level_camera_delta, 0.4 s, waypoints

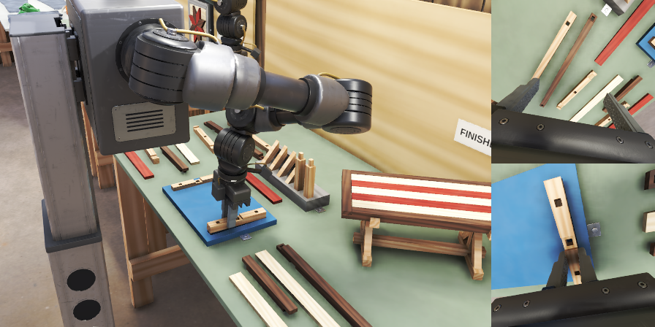R -36 673 1002, -7 99 8, 49 10 -87, 19. L -40 510 1516, 0 100 0, -61 0 -79, 110. Base. Camera 714, 0 46 89, 100 -1 0

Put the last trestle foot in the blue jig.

R501503501501499499481 L500500500 B500500500
